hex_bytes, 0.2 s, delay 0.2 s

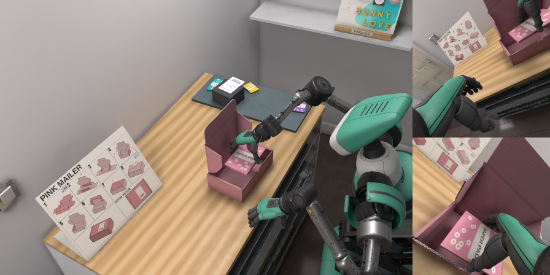R 51 1192 1136, 0 100 0, -84 0 54, 96, tips 15 -8 124, 21 104 124, 4 104 125, -12 103 121, -27 97 106. L 108 1156 802, -1 100 0, 93 0 -37, 77, tips 15 -1 125, 21 -93 126, 4 -93 125, -12 -93 121, -28 -95 107. Base. Camera 2173, -6 69 72, 100 8 0

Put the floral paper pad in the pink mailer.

7F98769508017FC7EC24B800800800800800800800800800800800800800800800800800800800800800320800800800800800800800800800800800800800800800800800800
